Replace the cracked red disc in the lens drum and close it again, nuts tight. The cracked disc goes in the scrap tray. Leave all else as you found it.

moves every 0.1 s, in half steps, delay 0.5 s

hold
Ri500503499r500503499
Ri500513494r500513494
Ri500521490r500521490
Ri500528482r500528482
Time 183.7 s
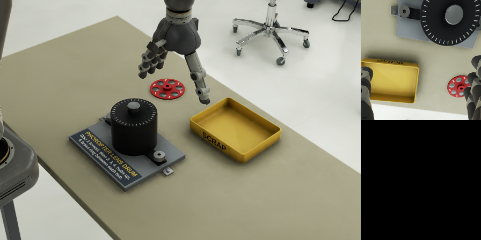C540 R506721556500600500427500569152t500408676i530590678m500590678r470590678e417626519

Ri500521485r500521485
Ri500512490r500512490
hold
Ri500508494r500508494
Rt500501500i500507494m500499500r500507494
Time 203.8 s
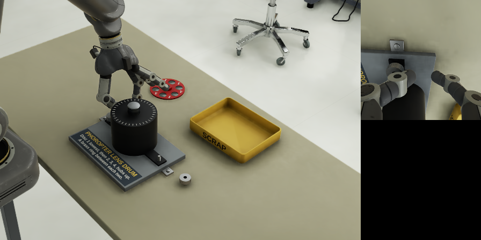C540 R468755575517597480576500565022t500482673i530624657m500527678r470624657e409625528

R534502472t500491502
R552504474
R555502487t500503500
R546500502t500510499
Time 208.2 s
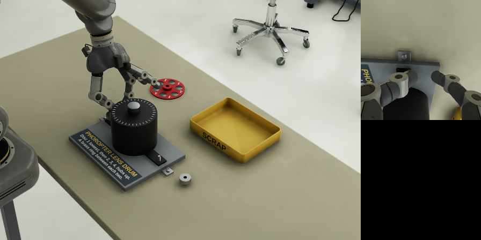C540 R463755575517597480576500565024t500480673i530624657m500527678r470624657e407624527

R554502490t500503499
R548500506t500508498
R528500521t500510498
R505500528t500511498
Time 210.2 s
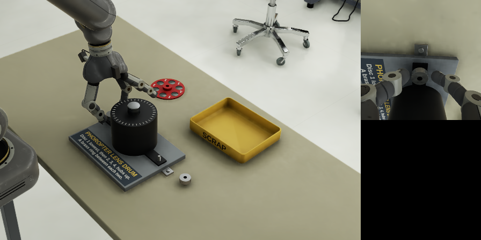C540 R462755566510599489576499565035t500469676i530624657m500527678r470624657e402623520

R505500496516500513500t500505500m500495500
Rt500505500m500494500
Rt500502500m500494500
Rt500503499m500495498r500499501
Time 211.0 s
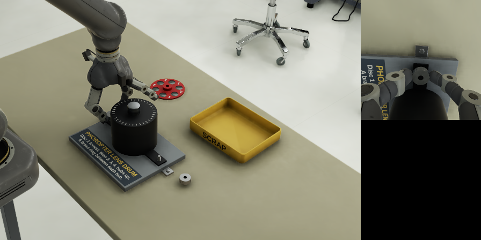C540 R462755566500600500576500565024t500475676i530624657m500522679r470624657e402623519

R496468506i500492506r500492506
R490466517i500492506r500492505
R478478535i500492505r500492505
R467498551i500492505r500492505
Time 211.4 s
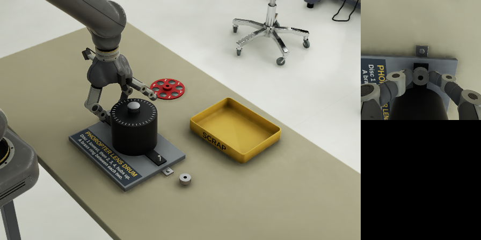C540 R462753566500600500576500565022t500476676i530619662m500521678r470619662e401622518

R462520560i500493504r500492505
R462538560501500502500i500492504r500492505
R469546546r500491504
R480544530i500494503r500493504
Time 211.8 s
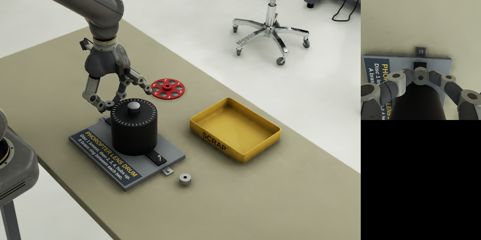C540 R460747570501600500576500565022t500476676i530610669m500521678r470609668e398622516

R490536513i500494503r500495502
R497526503
R500512500
hold
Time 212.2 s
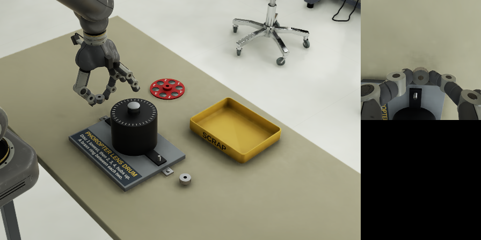C540 R452754583500600499576501565022t500476676i530600674m500521678r470600674e403623523

hold
hold
R500504500t500509497m500487495
R500506500t500503499m500495498
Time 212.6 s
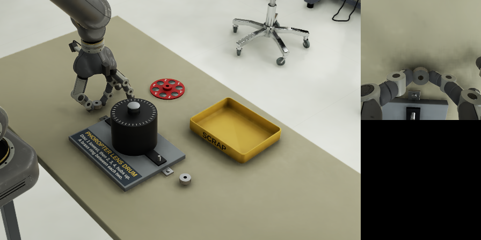C540 R450760584500600500576501565022t500476676i530595676m500521678r470595676e407624526

Rt500499500m500501500
Rt500498500m500502500
Rt500496500m500503500
R500498500t500495500m500504500
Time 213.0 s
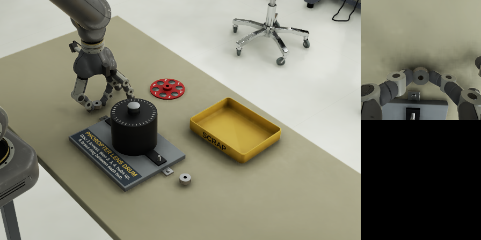C540 R450761584500600500576500565022t500476676i530595676m500521678r470595676e407624527

R500488500t500491500i500515492m500508500r500514493
R502472499t500494500i500519489r500517491
R503450497i500519489r500521488
R508432488i500516489r500517488
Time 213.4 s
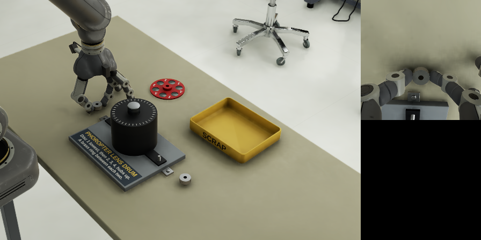C540 R450761584500600500576500565027t500474676i530595676m500524678r470595676e407624527

R522426469i500512490r500513490
R536430452i500508493
R546432444i500504496
R548432438i500505496r500505496
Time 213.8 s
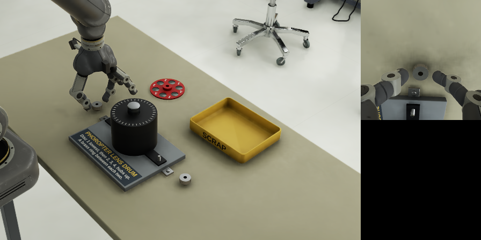C540 R451755584500600500576500565041t500467676i530611668m500531678r470611668e403623523

R549434436r500505496
R550440433r500503497
R554448429i500504496
R556460426r500501499
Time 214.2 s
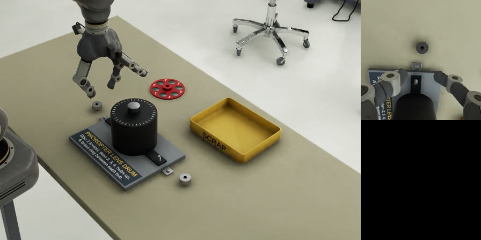C540 R458738575500600501576500565042t500467676i530620661m500532678r470621660e395622514

R551482430r500503497
R543502443i500504496
R528528464
R514548483
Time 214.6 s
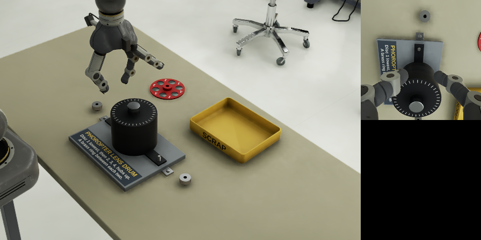C540 R469725560500600501576500565042t500467676i530623659m500532678r470623659e391622509

R505546496
R502532499
R499516498
hold
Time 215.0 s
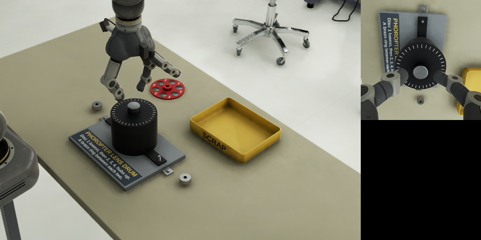C540 R478725547499600501576500565042t500467676i530622660m500532678r470622659e393622510

hold
hold
R501502502t500504500i500503497m500495500r500502498
Rt500505500m500494500
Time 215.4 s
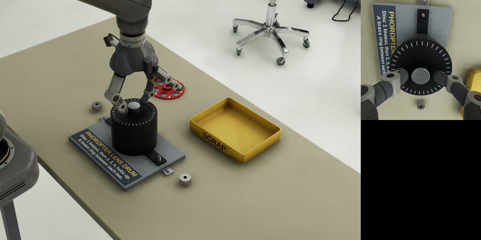C540 R479732546499600500576500565042t500467676i530622659m500532678r470622659e396622512

Rt500505500
Rt500505500i500503497m500494500r500503497
Rt500505500m500494500
Rt500505500m500494500
Rt500504499m500493498
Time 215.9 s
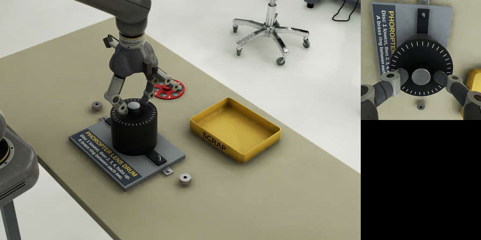C540 R479733546500600500576500565039t500468676i530622660m500530678r470622660e396622512

Rt500513495i500501499m500479491r500501499
R500498500t500521491i500497503m500467484r500497503
R500494500t500523490i500493505m500464482r500493505
R500484500t500524490i500492506r500492506
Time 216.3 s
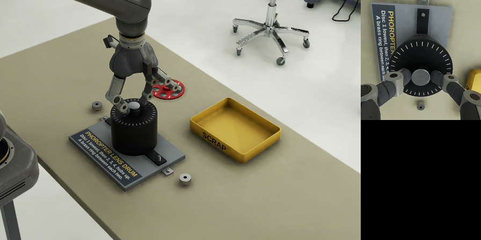C540 R479732547500600500576500565028t500473676i530621661m500524679r470621661e396622512

R500472500t500523491i500493505m500464483r500492505
R500452500i500492505r500492505
R498436501i500492505r500492505
R500428500i500493504r500492505
R500428500i500493504r500492505
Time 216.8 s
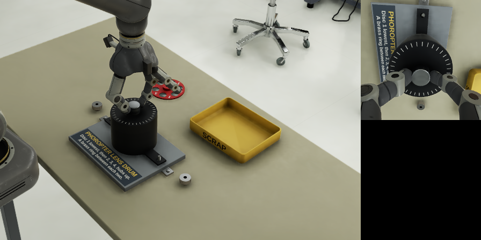C540 R479731547500600500576500565025t500475675i530614666m500523678r470614666e396622511

R501432497
R505440491i500495503r500496502
R514458472
R525478452
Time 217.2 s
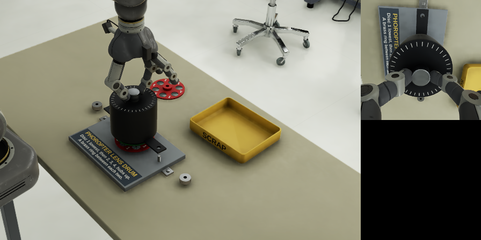C540 R479718547500600500576500565025t500475675i530605671m500523678r470605671e391622509

R536490430r500499500
R543496417
R544500409r500498501
R544502409r500497501
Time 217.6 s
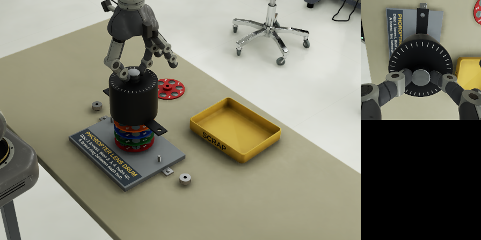C540 R480705544500600500576500565025t500475675i530600675m500523678r470599675e389622508

R545506411
R545516411
R542532415
R541546422
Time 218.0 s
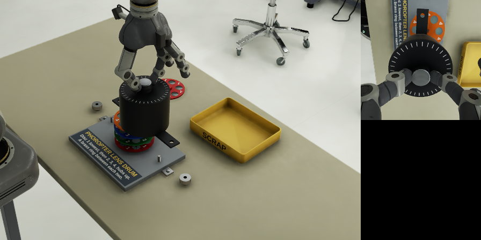C540 R489704526500600500576500565025t500475675i530599675m500523678r470598675e393622508

R538554425
R537560428
R537560428e557512495
R536560430
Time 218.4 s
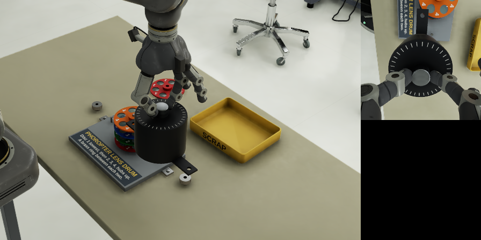C540 R499709506499600501576500565025t500475675i530599675m500523678r470595676e402622510

R530558442
R521554458
R510542478
R504528494
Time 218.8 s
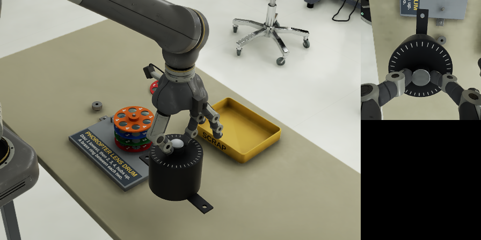C540 R508722490499600500576501565025t500475675i530599675m500523678r470595676e416625511

R501512502
R499502503
R498498501499500498500
hold
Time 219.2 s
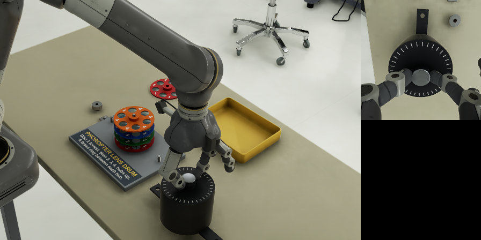C540 R513734479499600500576500565025t500475675i530599675m500523678r470595676e426628510

hold
R501502502t500517494m500472488
R501504502t500506498m500490497
Rt500499500m500501500
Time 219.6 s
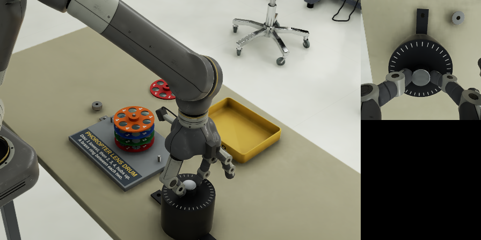C540 R513736480500600500576500565025t500475675i530599675m500523678r470595676e426628510

Rt500498500m500502500
Rt500497500m500503500
Rt500496500m500503500
R500492500t500487500i500512492m500513500r500514492
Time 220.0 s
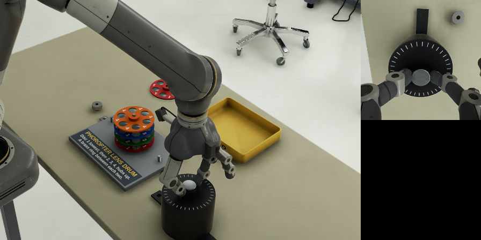C540 R513736480500600500576500565025t500474675i530599675m500523678r470595676e427628510

R500480500t500486500i500519488m500515500r500517491
R500464500i500520487m500512500r500517490
R500454500i500515489r500515490
R500460500i500508493r500513490
R499474498r500511492
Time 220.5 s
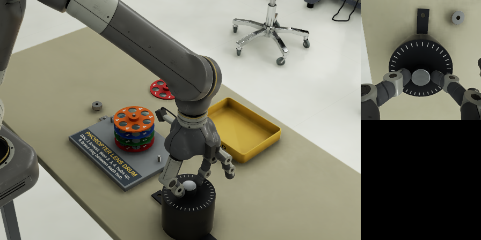C540 R513735480500600500576500565037t500469676i530600674m500529678r470596675e426628510

Ri500505496r500507494
R500498500
Ri500505496
Ri500502498
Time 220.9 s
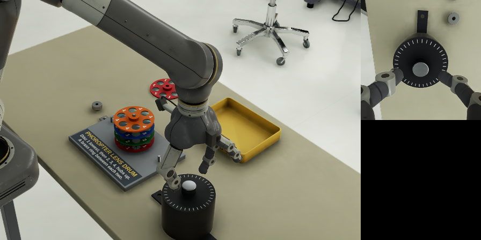C540 R513727480501600500576500565059t500458676i530620661m500540679r470617663e423627510

Rr500505496
Rt500492503i500501499m500507502
Rt500476505m500523503
Rt500461503m500539502
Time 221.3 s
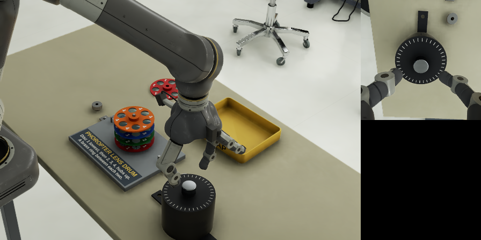C540 R513725480500600500576500565060t500457676i530624658m500540679r470620661e423627510

Rt500458498m500541498
Rt500469496m500530496r500502498
hold
Rt500491497
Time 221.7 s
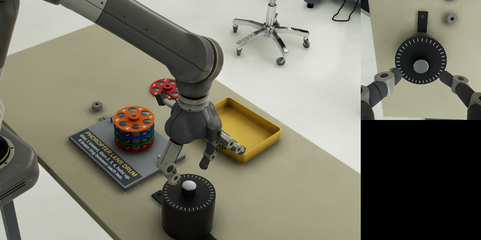C540 R513725480500600500576500565074t500451678i530623659m500547680r470622659e423627510

hold
R498500501t500502499m500496500
R495500509t500511500m500488500
R492500517
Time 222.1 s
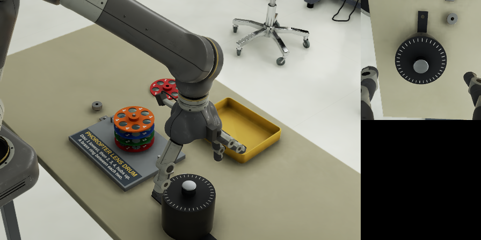C540 R513726480500600500576500565152t500411677i530623658m500588679r470623659e423627510

R487502525t500511499m500490499
R484502533t500508499m500490499
R479502544t500507499m500489499
R476502551502500499500t500506500m500488500
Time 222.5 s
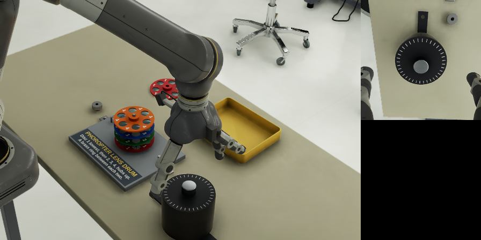C540 R512726480500600500576500565150t500412677i530623658m500585679r470622659e422627510

R470504558t500507500m500487500
R468504562502500499500t500507500m500487501
R468504563t500508499m500487500
R468504563502500499500t500508500m500488500
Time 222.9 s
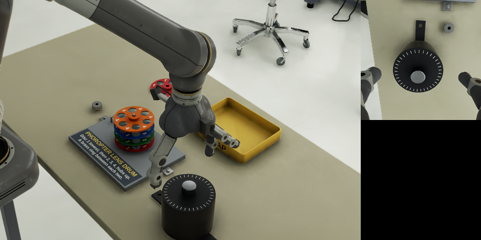C540 R509726488500600500576500565124t500424676i530623658m500571678r470622659e417625511

R468506563t500509500m500488496
R468504563502500499500t500509500m500488491
R468504563t500510500m500487485
R468504563502500499500t500510500m500488486
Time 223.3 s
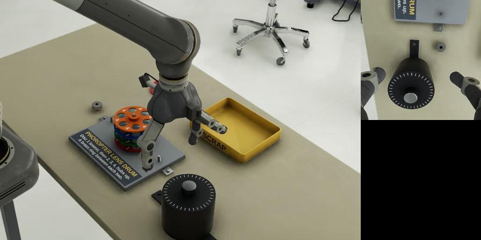C540 R502727502501600501576499564102t500431676i530623658m500556678r470622659e409623511

R468506563t500510500m500489490
R468504562502500499500t500510498m500490496
R468504563t500511491m500492499
R468504563502500499500t500512487
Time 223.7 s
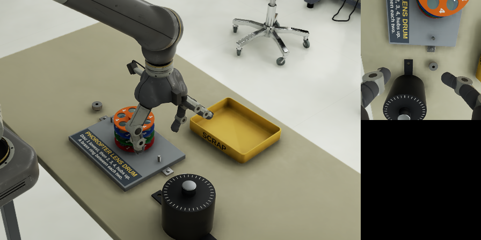C540 R495728516502600501577497564076t500440676i530623658m500540670r470622659e401622511

R470504558t500512484
R473504553t500512488
R478504544502500499500t500509493
R482502538t500507498
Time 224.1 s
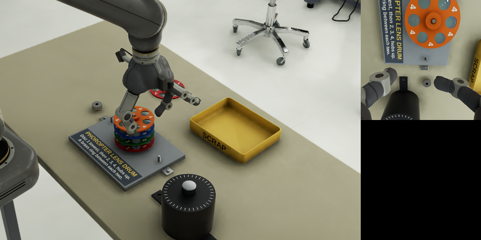C540 R487729530503600502577496564052t500452674i530623658m500527660r470622659e396622510

R486502528t500505500
R491502519t500496503i500501499m500497499r500502498
R495500509t500503501i500502498m500500499r500503497
Rt500503500
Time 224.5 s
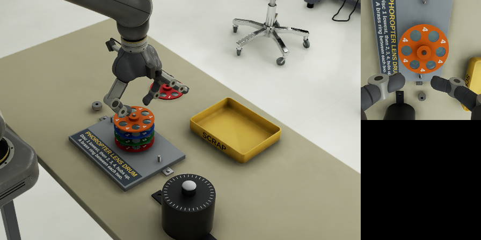C540 R481730542504600502577495564034t500467658i530623658m500525660r470622659e393622510

R500500500m500501500
hold
R500502500
R500508500
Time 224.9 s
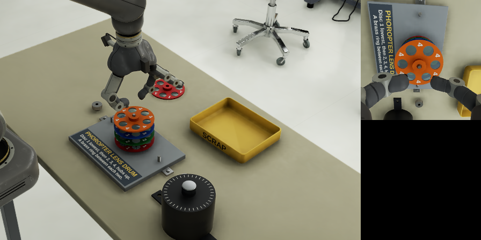C540 R479730547504600503577495564032t500469659i530623659m500523660r470622659e393622510

R500520500
R500536500
R500548500
R500542500
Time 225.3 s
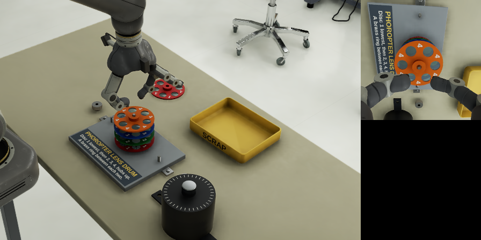C540 R479731547504600503577495564028t500473658i530623659m500524660r470622659e393622510

R500524500
R499510498
hold
R500500500
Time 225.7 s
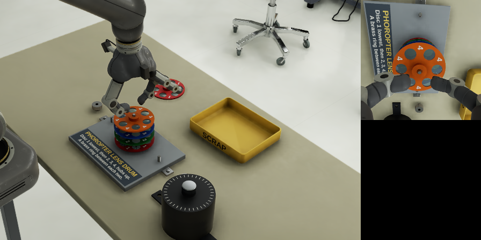C540 R479738547504600503577495564028t500473658i530623659m500524660r470622659e396622512

hold
R500500500t500503500i500502498m500496500r500503497
R500504500t500504500m500495500
R500506500t500504500
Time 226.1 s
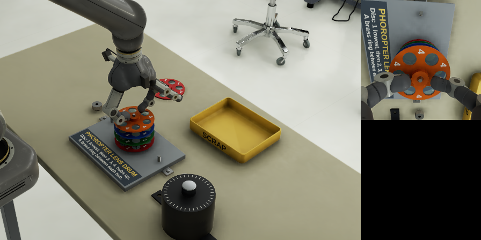C540 R479742547504600503577495564028t500473658i530623659m500524660r470622659e398622513

R500504500t500504500m500495501r500503497
Rt500499499m500500501
Rt500501498i500501499m500495498r500502498
Ri500499500r500500499
Rt500503499i500499501m500494498r500499500
Ri500499500m500495498
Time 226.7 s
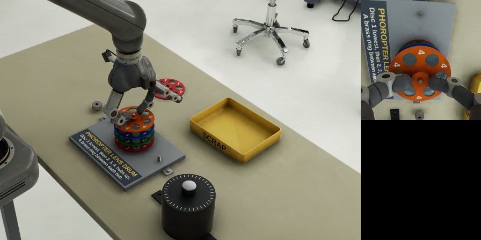C540 R479742547504600503577495564021t500476658i530622660m500520660r470622660e398622513

R500498500i500501499r500502498
R500494500
R500484500t500504499i500496503m500494498r500504497
R500472500
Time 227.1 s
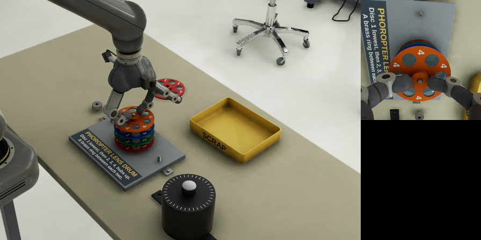C540 R479742547504600503577495564021t500476657i530618663m500519660r470618663e398622513

R498458505t500505498i500495504m500493497r500503498
R494452516t500506498i500495503m500491496
R484466539t500506497i500495503m500490495r500498501
R473488564500500500500
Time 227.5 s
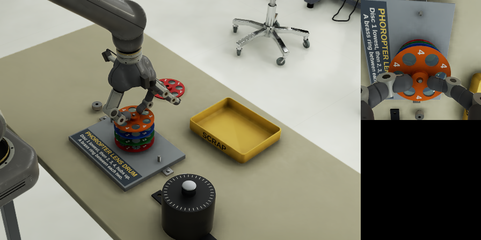C540 R479741547504600503577495564020t500476658i530619662m500519660r470615665e397622512

R466502584t500507497i500496503m500489495r500497502
R461512593502500499500t500508496i500496503m500488494r500494504
R459526593i500495503m500487494r500492505
R460536591
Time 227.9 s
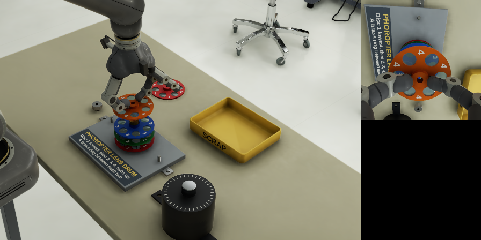C540 R477732551504600503577495564020t500476658i530612667m500519660r470617664e393622511

R462542590502498499500t500509496i500496502m500486493r500493504
R464542589t500510495i500496502m500485492r500493504
R462542590504500498500
R462542590t500511494i500496502m500484491r500494503
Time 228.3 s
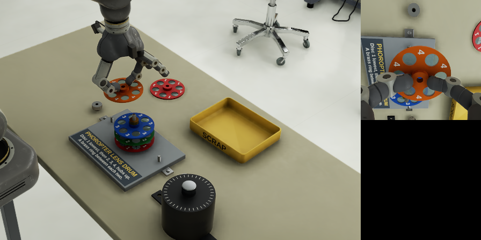C540 R469735571505600503577494564020t500476658i530607670m500519660r470611667e396622514

R464542585i500496502m500483490r500495503
R469542576t500512494i500495503m500482490r500495502
R478552555i500495502r500496502
R487560531
